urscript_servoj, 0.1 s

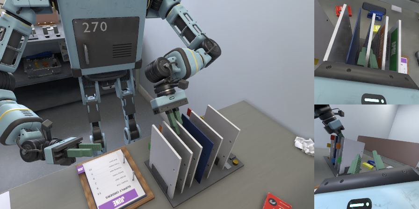R joints 34 36 -47 76 4 45 10, 521 -157 920, 55 78 29, 64 -62 45, 36. L joints 66 26 -72 105 15 -87 -104, 546 113 931, 69 10 -71, 13 -99 -1, 7. Torso joints 495. Base. Camera 930 -165 1385, -71 35 -61, 40 91 7
servoj([0.6012, 0.6297, -0.8202, 1.3264, 0.0718, 0.7881, 0.1720]) # right
rq_move(172) # right
servoj([1.1537, 0.4619, -1.2637, 1.8275, 0.2545, -1.5239, -1.8064]) # left
rq_move(239) # left
set_torso([0.495])
set_base([0.000, 0.000, 0.0000])

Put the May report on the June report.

servoj([0.6605, 0.5640, -0.8172, 1.2142, -0.0121, 0.8226, 0.0482]) # right
servoj([1.1536, 0.4629, -1.2636, 1.8301, 0.2542, -1.5253, -1.8059]) # left
rq_move(255) # left
set_base([0.000, 0.000, 0.0001])
